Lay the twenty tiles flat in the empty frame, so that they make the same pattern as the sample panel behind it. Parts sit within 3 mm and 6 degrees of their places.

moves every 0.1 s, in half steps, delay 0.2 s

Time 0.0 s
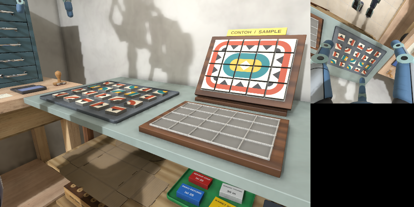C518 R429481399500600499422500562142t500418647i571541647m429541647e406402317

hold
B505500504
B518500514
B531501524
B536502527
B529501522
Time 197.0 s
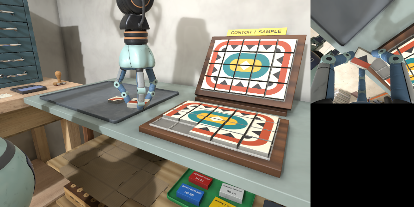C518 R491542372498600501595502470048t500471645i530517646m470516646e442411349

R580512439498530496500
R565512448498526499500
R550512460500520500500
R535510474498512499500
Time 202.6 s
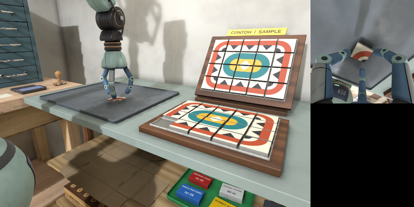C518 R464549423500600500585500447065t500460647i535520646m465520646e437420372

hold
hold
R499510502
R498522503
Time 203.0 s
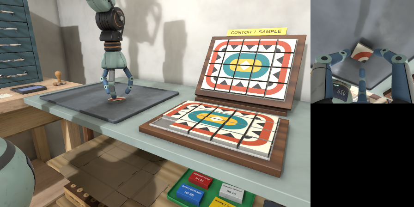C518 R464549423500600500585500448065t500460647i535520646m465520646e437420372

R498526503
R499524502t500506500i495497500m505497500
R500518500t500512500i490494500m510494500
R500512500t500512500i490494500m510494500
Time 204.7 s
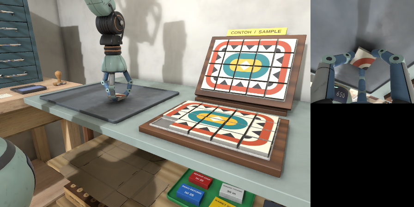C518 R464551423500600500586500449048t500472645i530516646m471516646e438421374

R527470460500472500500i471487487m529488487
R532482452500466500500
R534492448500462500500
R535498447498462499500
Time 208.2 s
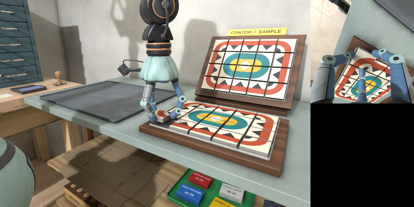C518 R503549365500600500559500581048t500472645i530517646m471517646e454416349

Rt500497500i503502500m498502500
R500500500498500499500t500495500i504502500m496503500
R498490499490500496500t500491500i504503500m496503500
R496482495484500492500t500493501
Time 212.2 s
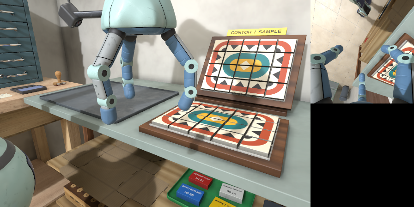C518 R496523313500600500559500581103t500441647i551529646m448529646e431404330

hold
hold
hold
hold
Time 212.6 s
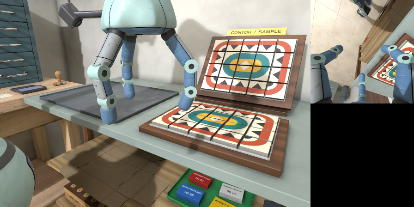C518 R496523313500600500559500581103t500441647i551529646m448529646e431404330

done
